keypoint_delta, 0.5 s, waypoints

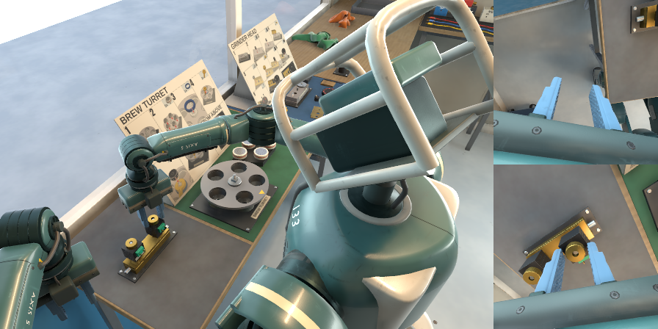R -234 661 557, -1 100 0, 75 1 66, 33. L -304 590 296, -1 100 0, 79 1 61, 40. Base. Camera 761, 0 66 75, 100 0 0

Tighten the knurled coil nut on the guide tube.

R499500501549501482455499518 L500500499500501502500501503 B500501500
